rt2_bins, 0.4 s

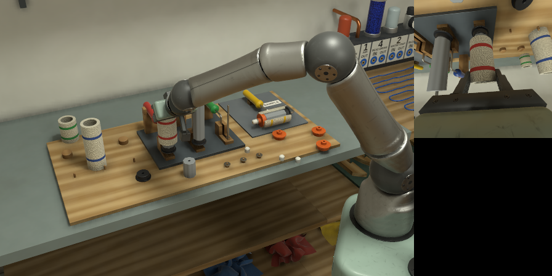R 665 -37 171, 54 -54 -65, 71 70 0, 55. Base. Camera 144 995 825, 30 -79 -54, -94 -35 -1

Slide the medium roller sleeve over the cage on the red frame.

0 128 128 111 128 128 128 139 128 128 128
